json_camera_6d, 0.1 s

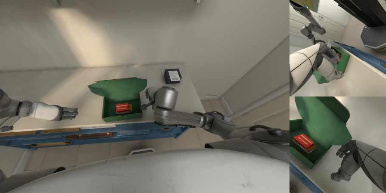R 37 34 609, 0 55 83, -27 -80 53, 66, tips 12 10 134, 25 92 135, 7 92 135, -12 93 131. L -401 89 543, 12 8 99, -97 -19 13, 35, tips 14 -25 134, 25 -76 135, 6 -77 135, -11 -77 132. Base. Head -8 56. Camera 1478, 0 -56 -83
{"right": {"position": [0.037, 0.034, 0.609], "rotation": [-0.964, 0.219, -0.150, -0.266, -0.802, 0.534], "gripper": 0.066, "thumb": [0.012, 0.010, 0.134], "index": [0.025, 0.092, 0.135], "middle": [0.007, 0.092, 0.135], "ring": [-0.012, 0.093, 0.131]}, "left": {"position": [-0.401, 0.089, 0.543], "rotation": [-0.198, 0.979, -0.055, -0.973, -0.189, 0.130], "gripper": 0.035, "thumb": [0.014, -0.025, 0.134], "index": [0.025, -0.076, 0.135], "middle": [0.006, -0.077, 0.135], "ring": [-0.011, -0.077, 0.132]}, "base": [0.000, 0.000, 0.000], "head": [-0.140, 0.979]}

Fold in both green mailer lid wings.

{"right": {"position": [0.037, 0.032, 0.609], "rotation": [-0.955, 0.245, -0.164, -0.295, -0.800, 0.522], "gripper": 0.065, "thumb": [0.013, 0.012, 0.134], "index": [0.025, 0.091, 0.135], "middle": [0.007, 0.091, 0.135], "ring": [-0.012, 0.092, 0.131]}, "left": {"position": [-0.400, 0.089, 0.542], "rotation": [-0.198, 0.979, -0.055, -0.973, -0.190, 0.128], "gripper": 0.035, "thumb": [0.014, -0.025, 0.135], "index": [0.025, -0.076, 0.135], "middle": [0.006, -0.076, 0.135], "ring": [-0.011, -0.076, 0.132]}, "base": [0.000, 0.000, 0.000], "head": [-0.140, 0.976]}
